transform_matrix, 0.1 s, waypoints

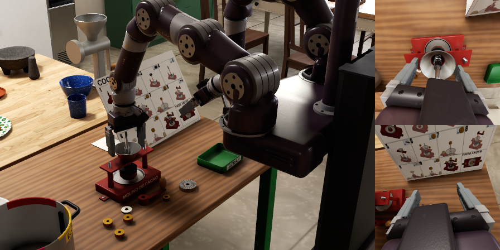R 508 -163 1040, 71 4 -70, 5 -100 -1, 94. L 529 136 1000, 0 0 -100, -27 -96 0, 94. Base. Camera -499 1088 1786, 57 -69 -45, -77 -64 0
right matrix: 0.703 0.049 0.710 0.508 0.030 -0.999 0.039 -0.163 0.711 -0.005 -0.703 1.040; gripper: 0.094
left matrix: 0.962 -0.272 -0.001 0.529 -0.272 -0.962 -0.001 0.136 -0.001 0.001 -1.000 1.000; gripper: 0.094
base: 0.000 0.000 0.000

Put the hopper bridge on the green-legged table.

right matrix: 0.705 0.051 0.707 0.507 0.030 -0.999 0.042 -0.163 0.708 -0.008 -0.706 1.040
left matrix: 0.962 -0.272 0.000 0.529 -0.272 -0.962 -0.001 0.137 0.001 0.001 -1.000 0.996
base: 0.000 0.000 0.001
